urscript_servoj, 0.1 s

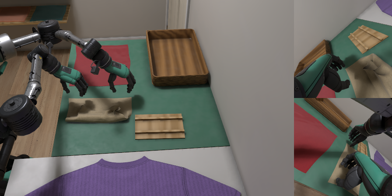R joints 127 5 -91 104 69 -93 99, 477 127 57, 0 0 -100, 100 0 0, 44, tips 15 17 124, 21 76 126, 4 76 125, -13 76 122, -28 79 109. L joints 110 38 -78 93 61 -80 54, 671 120 59, 0 0 -100, -100 0 0, 44, tips 15 -17 124, 21 -76 125, 4 -76 125, -13 -77 121, -28 -79 109. Torso joints 90. Base. Camera 734 -894 937, 3 74 -68, 100 -5 0
servoj([2.2084, 0.0834, -1.5851, 1.8106, 1.2051, -1.6178, 1.7234]) # right
rq_move(138) # right
set_thumb([0.015, 0.017, 0.124]) # right
set_index([0.021, 0.076, 0.126]) # right
set_middle([0.004, 0.076, 0.125]) # right
set_ring([-0.013, 0.076, 0.122]) # right
set_little([-0.028, 0.079, 0.109]) # right
servoj([1.9239, 0.6665, -1.3616, 1.6164, 1.0594, -1.3923, 0.9432]) # left
rq_move(138) # left
set_thumb([0.015, -0.017, 0.124]) # left
set_index([0.021, -0.076, 0.125]) # left
set_middle([0.004, -0.076, 0.125]) # left
set_ring([-0.013, -0.077, 0.121]) # left
set_little([-0.028, -0.079, 0.109]) # left
set_torso([0.090])
set_base([0.000, 0.000, 0.0000])

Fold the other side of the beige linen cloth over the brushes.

servoj([2.2060, 0.0830, -1.5878, 1.8099, 1.2025, -1.6160, 1.7239]) # right
set_ring([-0.013, 0.077, 0.121]) # right
servoj([1.9211, 0.6666, -1.3625, 1.6156, 1.0571, -1.3894, 0.9438]) # left
rq_move(137) # left
set_index([0.021, -0.077, 0.125]) # left
set_base([0.000, 0.000, 0.0001])
